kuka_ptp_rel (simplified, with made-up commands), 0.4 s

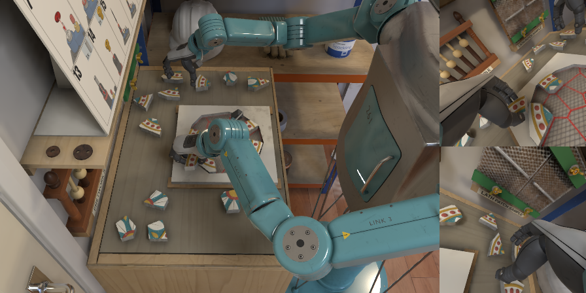R joints 43 40 -28 92 22 -86 50, 572 -370 86, 0 0 -100, 87 -49 0, 68, tips 15 5 124, 21 88 125, 4 88 125. L joints 71 10 -81 82 40 -63 64, 533 -69 71, -6 -18 -98, -96 28 0, 28, tips 15 -24 125, 21 -68 125, 4 -67 125. Torso joints 362. Base. Camera 486 497 842, -3 -62 -79, -100 3 1

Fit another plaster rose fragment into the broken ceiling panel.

R: PTP_REL {A1 0.95, A2 -0.69, A3 0.18, A4 -1.76, A5 -1.16, A6 -0.92, A7 1.31}
R: GRIP(68.4)
L: PTP_REL {A1 1.62, A2 -18.43, A3 -4.30, A4 -16.01, A5 -8.31, A6 -15.71, A7 29.82}
L: GRIP(13.3)
